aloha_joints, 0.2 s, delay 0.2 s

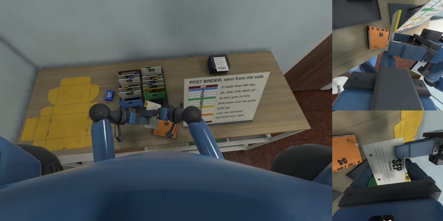R joints -26 -15 121 35 -69 25, 371 61 165, 26 73 -64, -11 68 73, 94. L joints 7 -18 129 45 -104 -6, 335 95 177, 12 -67 -73, -27 -73 63, 3. Torso joints 752. Base. Head 0 66. Camera 90 0 855, 41 0 -91, 0 -100 0
[0.129, -0.321, 2.260, 0.779, -1.810, -0.113, 0.04, -0.457, -0.255, 2.104, 0.614, -1.206, 0.431, 1.00, 0.752, 0.000, 0.000, 0.000, 0.000, 1.151]

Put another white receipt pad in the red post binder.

[0.130, -0.325, 2.262, 0.779, -1.809, -0.115, 0.22, -0.458, -0.253, 2.099, 0.612, -1.205, 0.431, 0.84, 0.752, 0.000, 0.000, 0.000, 0.000, 1.151]
